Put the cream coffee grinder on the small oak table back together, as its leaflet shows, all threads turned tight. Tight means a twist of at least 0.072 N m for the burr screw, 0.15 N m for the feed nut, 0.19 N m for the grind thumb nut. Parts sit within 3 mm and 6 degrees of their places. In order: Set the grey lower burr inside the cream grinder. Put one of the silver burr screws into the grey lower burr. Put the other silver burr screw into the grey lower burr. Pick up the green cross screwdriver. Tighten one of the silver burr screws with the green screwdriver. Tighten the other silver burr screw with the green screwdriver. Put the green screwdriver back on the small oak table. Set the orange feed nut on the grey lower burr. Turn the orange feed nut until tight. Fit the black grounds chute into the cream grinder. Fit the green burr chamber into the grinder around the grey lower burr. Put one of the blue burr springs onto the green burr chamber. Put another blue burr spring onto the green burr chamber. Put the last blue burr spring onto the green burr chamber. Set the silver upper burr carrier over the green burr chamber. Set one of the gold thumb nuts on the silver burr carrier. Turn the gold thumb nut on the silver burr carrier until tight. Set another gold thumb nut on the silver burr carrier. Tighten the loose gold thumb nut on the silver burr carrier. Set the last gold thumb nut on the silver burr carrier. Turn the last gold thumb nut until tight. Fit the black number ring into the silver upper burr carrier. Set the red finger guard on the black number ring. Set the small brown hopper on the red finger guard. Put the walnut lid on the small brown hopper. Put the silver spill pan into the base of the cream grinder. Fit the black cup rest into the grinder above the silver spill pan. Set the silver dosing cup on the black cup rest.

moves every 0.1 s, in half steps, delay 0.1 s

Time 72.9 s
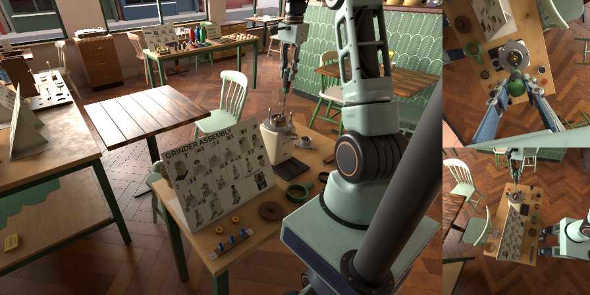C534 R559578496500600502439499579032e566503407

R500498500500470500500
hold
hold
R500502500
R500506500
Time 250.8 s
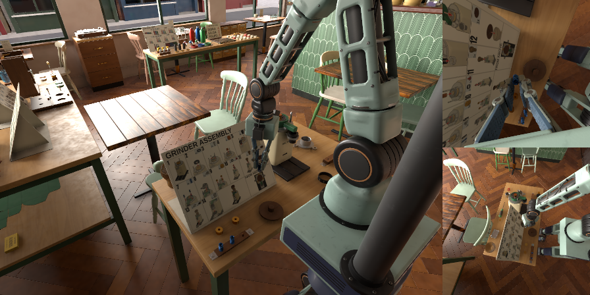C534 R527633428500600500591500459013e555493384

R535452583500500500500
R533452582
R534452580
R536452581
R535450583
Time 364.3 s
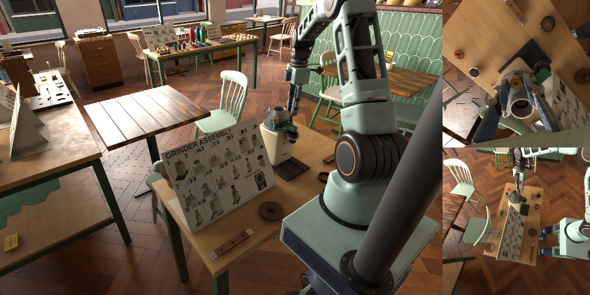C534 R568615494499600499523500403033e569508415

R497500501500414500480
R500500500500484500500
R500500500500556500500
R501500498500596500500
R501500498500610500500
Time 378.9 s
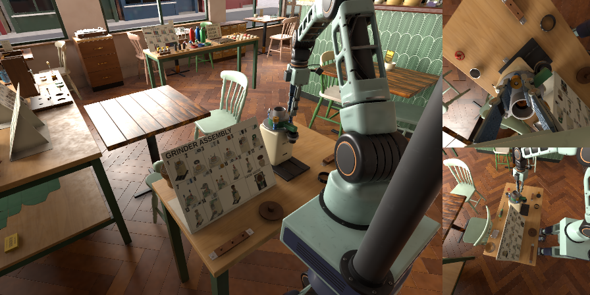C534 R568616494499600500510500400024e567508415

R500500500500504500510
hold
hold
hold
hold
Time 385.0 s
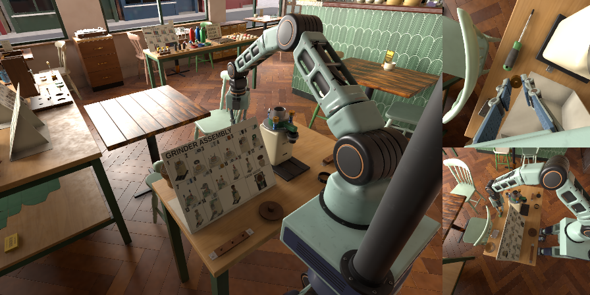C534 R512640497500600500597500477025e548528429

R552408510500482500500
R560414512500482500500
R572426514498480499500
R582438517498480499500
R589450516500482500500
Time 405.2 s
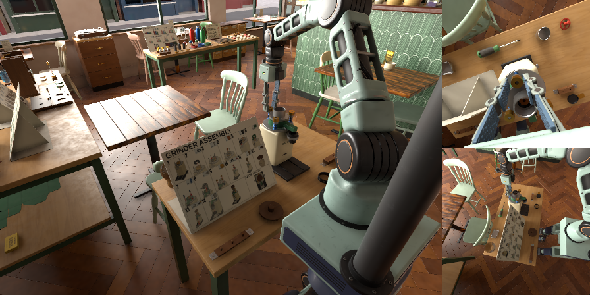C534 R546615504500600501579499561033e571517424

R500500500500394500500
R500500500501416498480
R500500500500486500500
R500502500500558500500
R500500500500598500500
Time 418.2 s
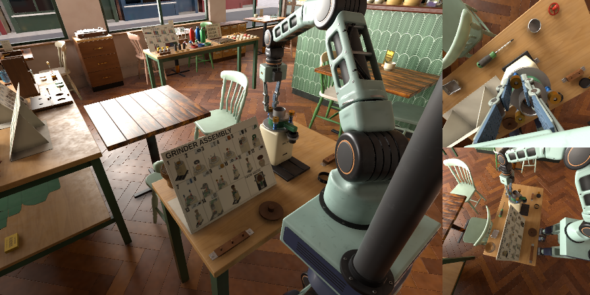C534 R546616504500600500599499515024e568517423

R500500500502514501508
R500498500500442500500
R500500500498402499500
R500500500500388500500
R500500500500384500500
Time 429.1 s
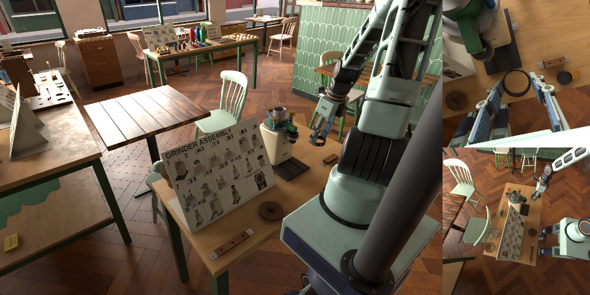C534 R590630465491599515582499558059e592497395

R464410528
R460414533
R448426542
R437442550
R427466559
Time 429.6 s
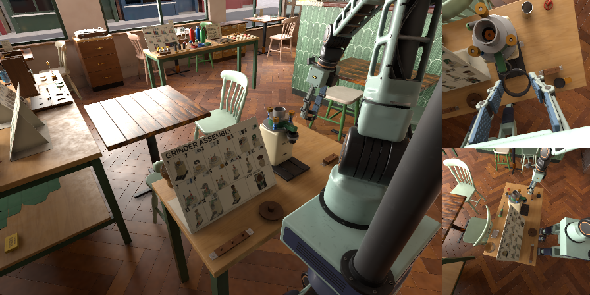C534 R578605474491599514581499558059e584493388

R423486563
R423498563
R428506557e489526553
R452520538e496522541
R479532518
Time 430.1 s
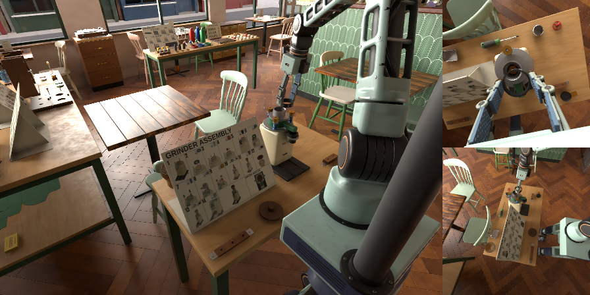C534 R557601490491599513581500558059e580499401

R493522505
hold
R501500498
hold
hold
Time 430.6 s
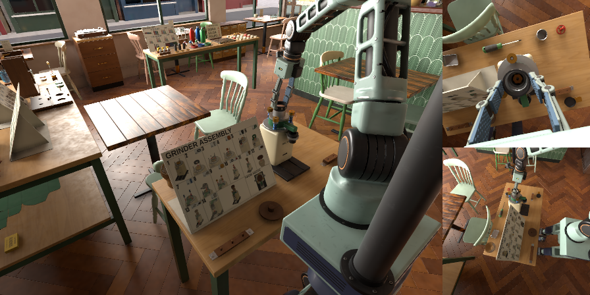C534 R554605492490598514581500558059e580501405

hold
R500502500
R501506503
R501510503
R500510500
R501510498
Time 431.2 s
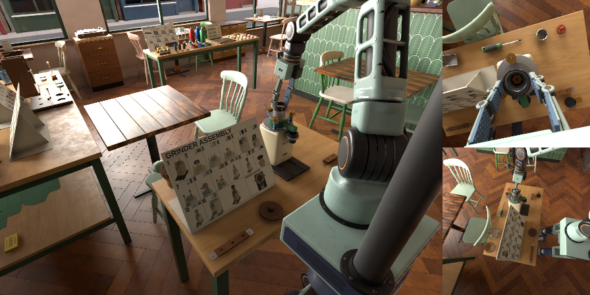C534 R554607493490599514581500558059e580501405

R500510500
R500512500
R500512500
R500510500
R500510500
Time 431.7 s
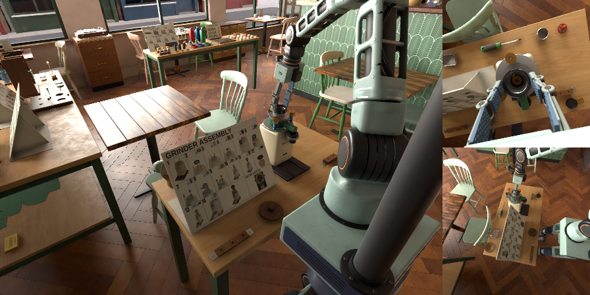C534 R554610493490599514581500558059e580502406

R500510500
R500512500
R500512500
R500510500
R500508500
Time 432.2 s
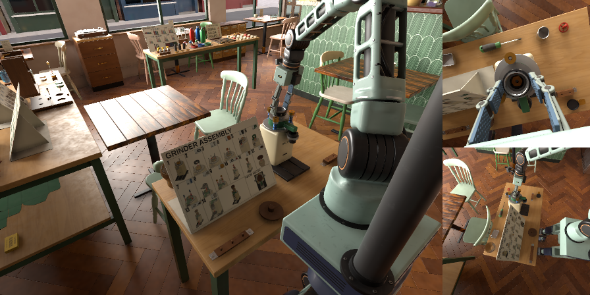C534 R554613493490599514581500558059e580503408

R500506500
R500506500
R500506500
hold
hold
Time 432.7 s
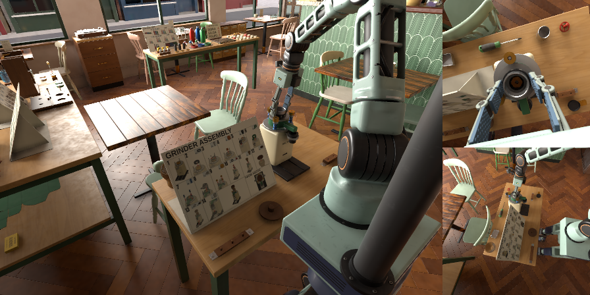C534 R554615493490598514581500558059e580503408

R500502500500500500510
R500500500500500500509
hold
hold
hold
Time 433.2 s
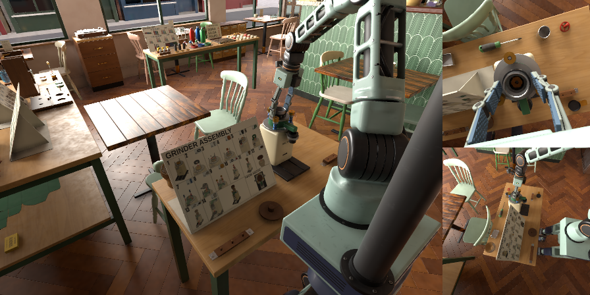C534 R554615493490598514581500558068e580503408

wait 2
R501480498
R503460499500500500467
R499452515502504501500
R491458538504508502500
R482470567507510504500
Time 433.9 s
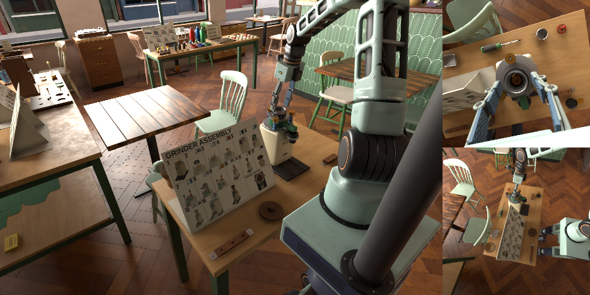C534 R554607494490598515582500557062e580502406

R481486590509514505500
R499516590511518506500
R521544584511518506500
R536560572513516505500
R545568565513516505500
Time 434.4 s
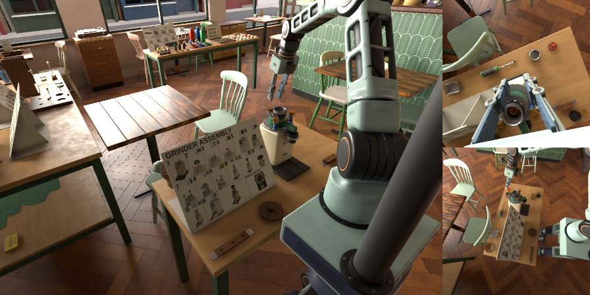C534 R553608515488597523589500545035e578511418

R549572561512516504500
R550574559512516504500
R548574558512516504500
R548574558512516502500
R548572558512516502500
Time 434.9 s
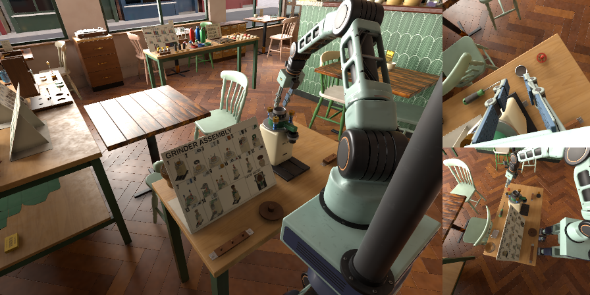C534 R566627532488593534595500531035e583525429

R547572560512516502500
R550574559512516502500
R550574559512516502500
R548572558512514499500
R542568552512514499500
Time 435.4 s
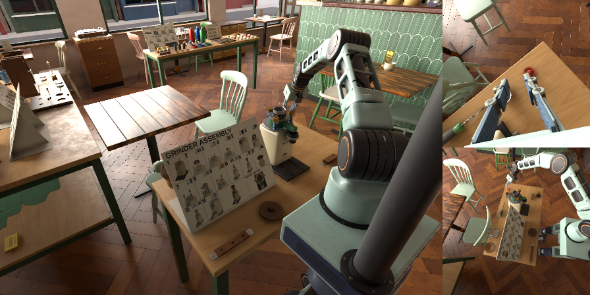C534 R579647549492589544599500517035e586544440

R528560536509510500500
R516546517
R506524506503502499500
R502508501
hold
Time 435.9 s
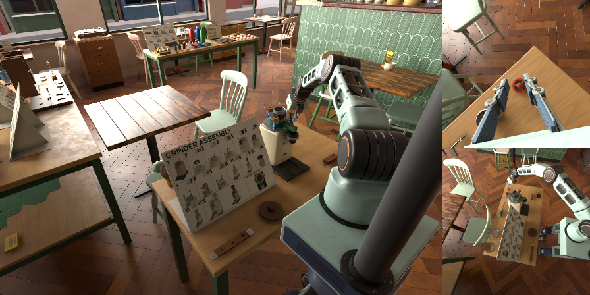C534 R585661557495587549600500510035e586560444

hold
R503514499
R503528499502500501500
R503534499
R503532499
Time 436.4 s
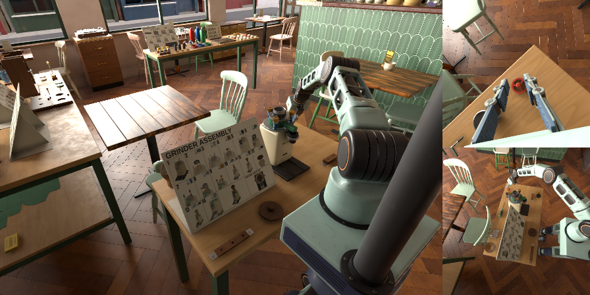C534 R586664557495587550600500510035e587562444

R501524498
R500518500
hold
hold
R500500500500500500473
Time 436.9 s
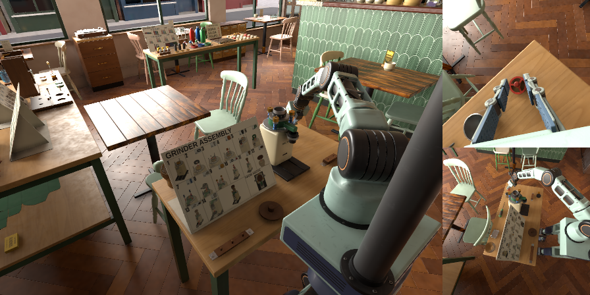C534 R586669557495586550600500510035e587567445

hold
hold
hold
hold
hold
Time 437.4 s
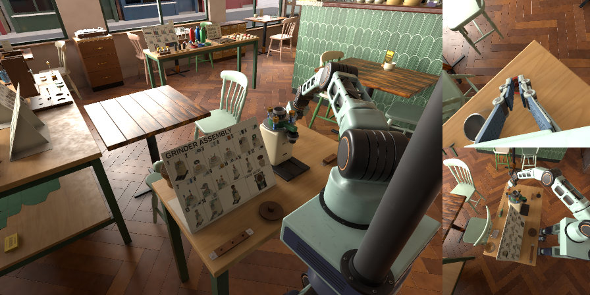C534 R586669557495586550600500510012e587567445

hold
hold
R499480497
R498456495
R492430482
R484418466
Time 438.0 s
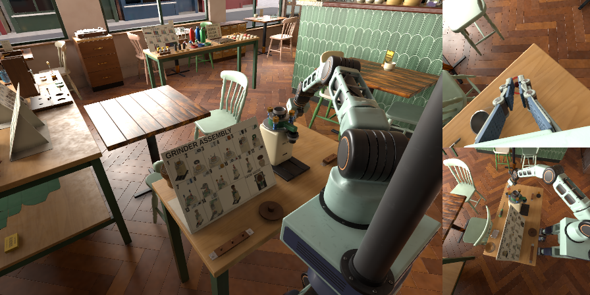C534 R586663556495586551600500510012e587562444

R480408457
R477404454e496398461
R477402454
R479404455
R476404455
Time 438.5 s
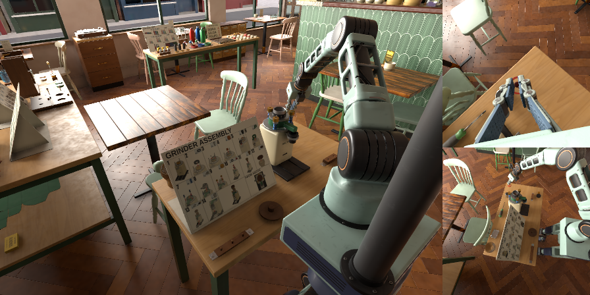C534 R580637544495586551600500510012e586534435

R475402454
R475402454
R477406454
R474408447
R467416439
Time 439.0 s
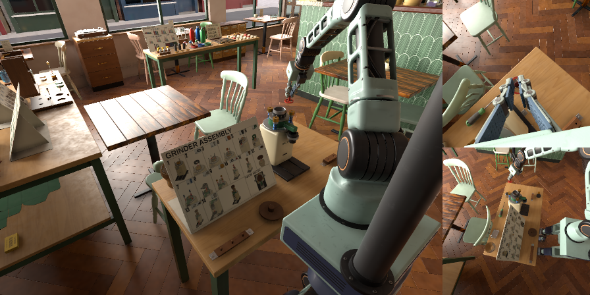C534 R574611531495586551600500510012e581512419

R460430426
R456450417
R454470409
R451486405
R452498404
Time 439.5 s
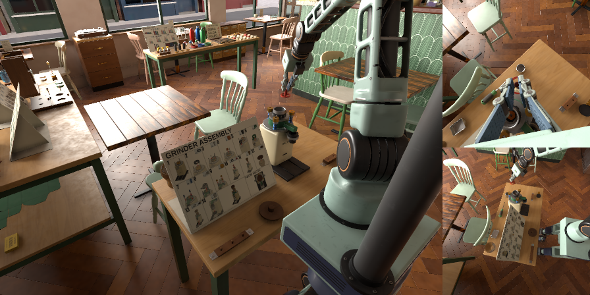C534 R563596508495586551600500510012e575496398

R456506413
R471520441
R484532471
R493526492
hold
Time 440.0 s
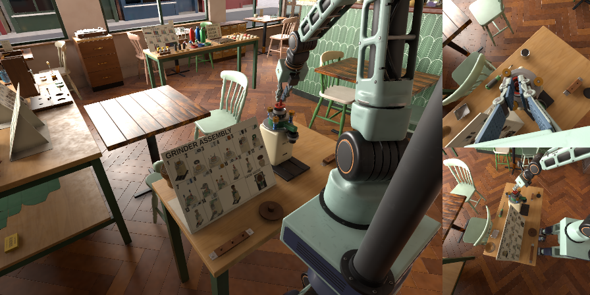C534 R554601492495586550600500510012e571491385

hold
hold
hold
R499504502
R501508503
R501510503
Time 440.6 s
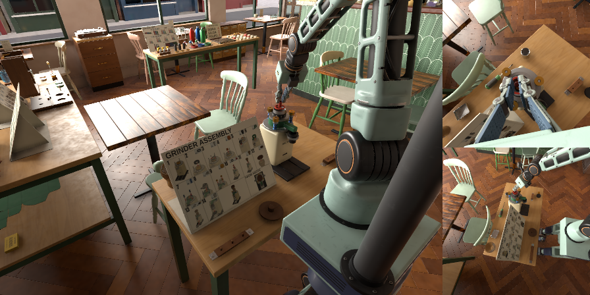C534 R554602492495586550600500510012e571491386

R500510500502500501500
R501510498
R501510498
R500510500
R499510502
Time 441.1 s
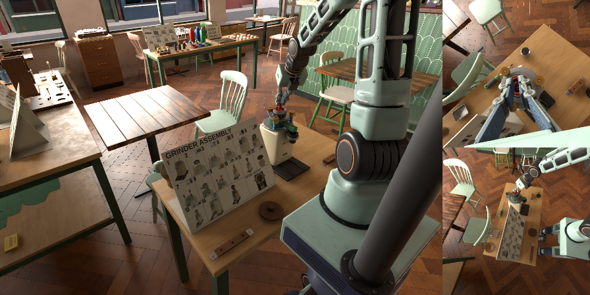C534 R555605492495586551600500510012e571492387

R499510502
R499510502
R500510500
R500510500
R500508500
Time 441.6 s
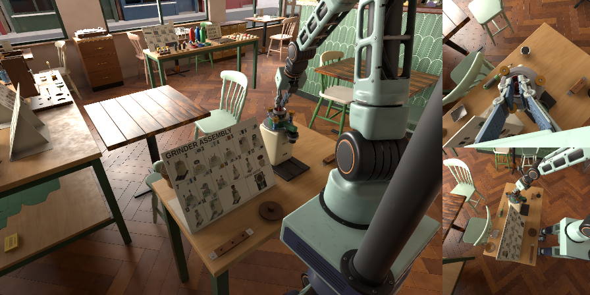C534 R555607492495586551600500510012e570492389

R500506500
R500504500
R500506500
hold
R500500500
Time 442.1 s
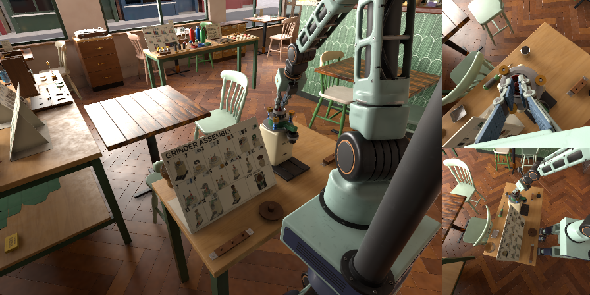C534 R554608492495586551600500510012e570493389

hold
hold
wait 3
R500500500500500500510
R502500501500500500509
hold
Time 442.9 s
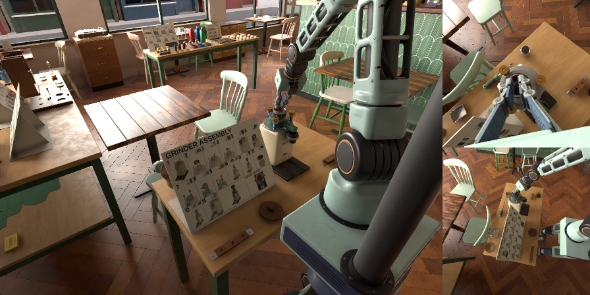C534 R554608492495586551600500510012e570493389

hold
hold
hold
R500484491
R497468480499500497540
R479464475496502498540
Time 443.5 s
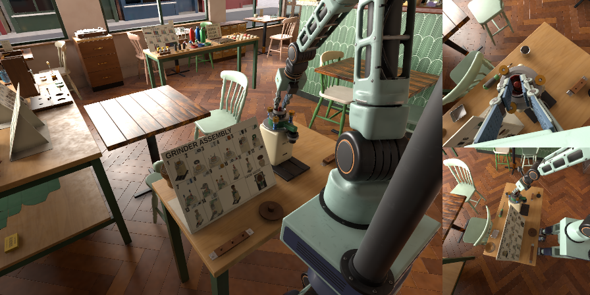C534 R555607492495586551600500510021e570492388

R455470478494502499540
R426482485492500498540
R405494490489500499540
R396502491488500498540
R396502494489500499540
